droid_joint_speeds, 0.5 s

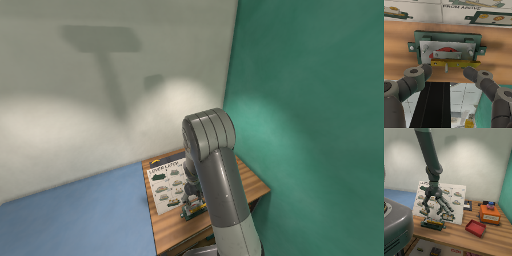R joints -23 27 -14 132 3 33 66, 421 66 113, -9 -3 -100, 28 -96 0, 49, tips 0 -37 176, 30 125 157, 0 35 178, -30 125 157. Torso joints 820. Base. Camera 27 143 908, 82 -13 -56, -15 -99 0

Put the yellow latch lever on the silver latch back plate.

[-0.27, -0.25, -0.05, -0.38, -0.27, 0.54, 0.18, 0.62, 0.000, -0.005, 0.000, 0.000, 0.000, 0.000, 0.000, 0.005, 0.000, 0.000, 0.000, 0.000, 0.000, 0.000, 0.000, 0.000]
